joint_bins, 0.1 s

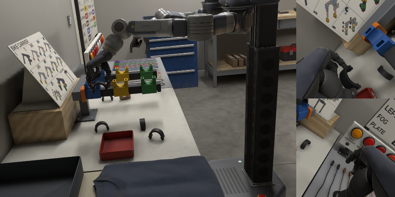R joints 67 80 -83 117 50 -66 54, 509 -221 219, 19 8 -98, 98 1 19, 49, tips 15 3 124, 15 90 126, 6 44 74, -10 40 66, -21 40 59. L joints 44 93 -91 61 68 -60 20, 679 359 211, -1 25 -97, -100 -1 0, 33, tips 16 -12 124, 16 -77 125, 6 -45 62, -10 -43 56, -22 -42 51. Torso joints 574. Base. Camera 510 1534 560, -2 -94 -34, -100 5 -8

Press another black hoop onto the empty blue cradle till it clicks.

128 128 128 128 128 128 128 130 128 128 128 128 128 128 128 128 128 128 128 128 128 128 128 118 132 129 121 130 123 129 48 128 128 128 128 128 128 128 128 128 128 128 128 128 128 128 128 128 128 128
